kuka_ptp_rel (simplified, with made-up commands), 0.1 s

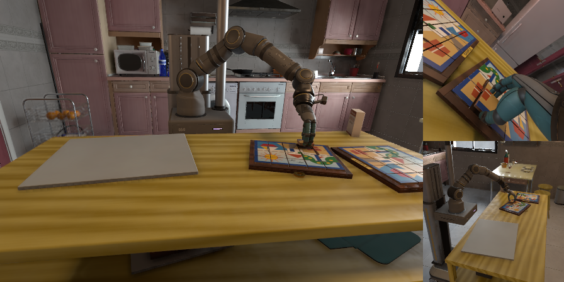R joints -67 45 -22 80 -33 47 91, 475 356 858, 7 -3 -100, 95 -30 8, 41, tips 13 12 104, 18 66 106, 4 66 105. Torso joints 490. Base. Camera 1123 -36 1095, -93 12 -33, 12 99 2

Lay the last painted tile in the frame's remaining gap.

PTP_REL {A1 -0.85, A2 0.07, A3 -0.69, A4 0.76, A5 -0.75, A6 -0.68, A7 1.36}
GRIP(26.1)
